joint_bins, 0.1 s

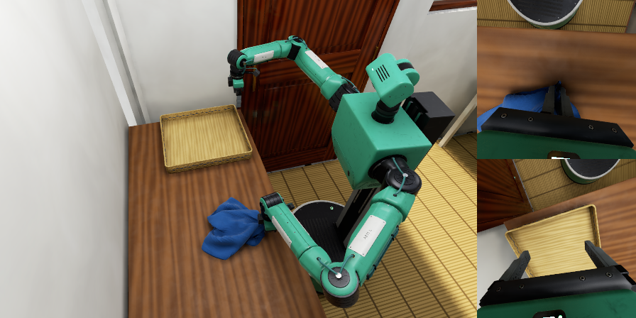R joints 116 68 -104 101 -78 98 -147, 546 -431 1085, 0 0 -100, 0 100 0, 110. L joints 80 44 -100 116 -104 77 -107, 490 170 821, 1 -1 -100, 1 100 -1, 8. Torso joints 608. Base. Camera 693 741 1944, -9 -66 -75, -99 12 1

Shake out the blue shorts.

128 128 128 128 128 128 128 255 128 128 128 128 128 128 128 10 128 128 128 128
